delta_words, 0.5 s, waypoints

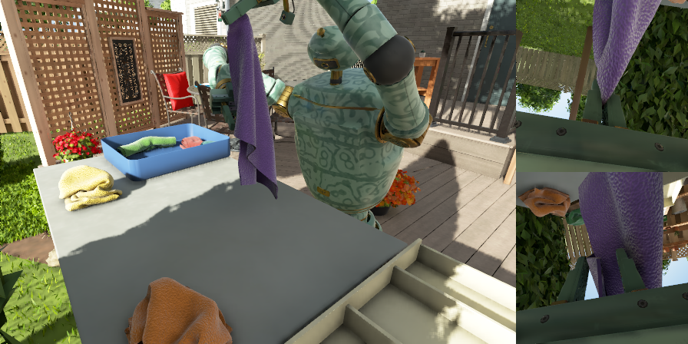R -39 174 706, 29 41 -87, 95 2 32, 37. L -58 -52 678, -72 56 -41, 49 0 -87, 3. Base. Camera 1232, 0 39 92, 100 -1 0

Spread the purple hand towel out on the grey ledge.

R left 2 up 1 near 2 cw 1 tipright 1 close 22 L right 0 tipaway 0 close 2 B500500500
